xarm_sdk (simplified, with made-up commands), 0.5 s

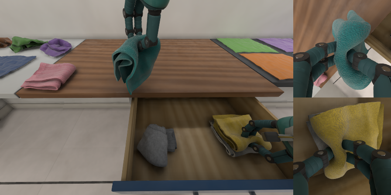R 323 -313 732, 42 0 -91, 91 0 42, 8, tips 0 -18 145, 12 6 145, -12 8 146. L 464 20 955, 38 23 -90, -77 -45 -44, 7, tips 0 13 145, 12 -11 147, -12 -11 146. Base. Head 0 45. Camera 189 0 1037, 71 0 -71, 0 -100 0
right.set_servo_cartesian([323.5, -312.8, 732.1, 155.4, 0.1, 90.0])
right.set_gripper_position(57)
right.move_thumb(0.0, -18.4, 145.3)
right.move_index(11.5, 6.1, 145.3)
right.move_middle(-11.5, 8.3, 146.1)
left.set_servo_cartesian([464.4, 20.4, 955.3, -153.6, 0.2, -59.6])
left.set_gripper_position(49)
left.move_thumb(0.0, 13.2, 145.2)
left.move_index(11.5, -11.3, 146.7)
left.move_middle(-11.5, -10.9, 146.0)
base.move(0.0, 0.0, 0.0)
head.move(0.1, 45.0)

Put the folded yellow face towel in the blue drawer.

right.set_servo_cartesian([314.3, -312.5, 730.9, 159.3, -0.2, 90.6])
right.set_gripper_position(183)
right.move_thumb(0.0, -28.5, 145.4)
right.move_index(11.5, 27.1, 147.3)
right.move_middle(-11.5, 27.2, 147.0)
left.set_servo_cartesian([464.5, 20.6, 955.4, -153.6, 0.2, -59.7])
left.set_gripper_position(0)
left.move_thumb(0.0, 0.4, 139.8)
left.move_index(11.5, 0.1, 142.0)
left.move_middle(-11.5, -2.6, 142.9)
base.move(-0.2, 0.0, 0.0)
